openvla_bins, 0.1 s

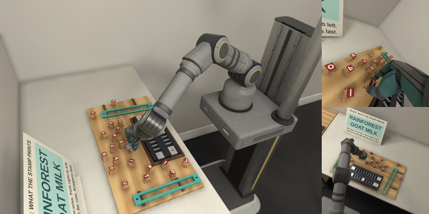R -102 140 892, -5 78 63, -56 -54 63, 6, tips 13 25 104, 13 50 105, 6 37 54. Base. Camera 754, 5 -77 -63

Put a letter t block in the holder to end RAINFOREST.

135 126 129 126 106 110 0 128 128 128 128 128 128 128 128 128 128 128 128
